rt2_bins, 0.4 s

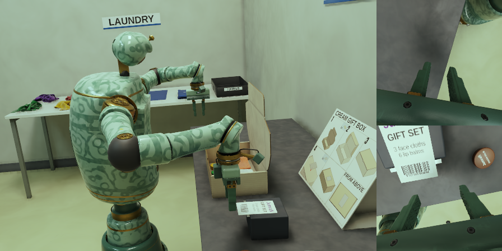R 399 -427 125, -1 0 -100, 0 -100 0, 68. L 348 353 198, 0 -1 -100, -100 0 0, 30. Base. Camera 300 -1398 638, -1 96 -27, 100 -2 -8

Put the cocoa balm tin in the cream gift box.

0 134 78 122 128 128 128 97 128 128 128 128 128 128 186 128 128 128
